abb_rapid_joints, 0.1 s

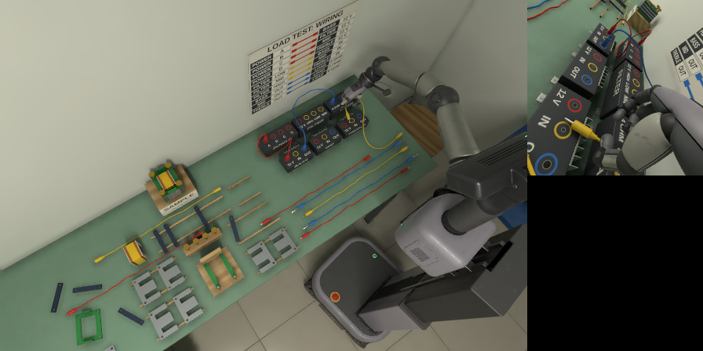R joints 100 40 29 46 2 -65 -94, 565 -294 90, -11 8 -99, 43 90 2, 11, tips 14 23 90, 15 56 92, 5 36 62, -8 34 55. Torso joints 796. Base. Camera 193 534 1329, 28 -28 -92, -68 -73 1
MoveAbsJ [100.2,39.6,29.0,45.9,2.5,-65.1,-94.2], vmax, fine, tool0;
g_MoveTo 10.8;
Set_thumb [14.2,22.9,90.4];
Set_index [14.6,56.3,91.7];
Set_middle [5.3,36.1,62.2];
Set_ring [-8.3,33.7,55.5];
Set_torso [796.4];
Set_base [0.0,0.0,0.0];

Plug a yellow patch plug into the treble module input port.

MoveAbsJ [96.2,37.7,30.5,41.4,2.6,-69.0,-98.3], vmax, fine, tool0;
g_MoveTo 11.3;
Set_thumb [14.2,22.2,90.8];
Set_index [13.8,57.0,91.4];
Set_middle [5.2,36.2,62.6];
Set_ring [-8.3,33.7,55.6];
Set_base [-0.1,0.2,0.0];
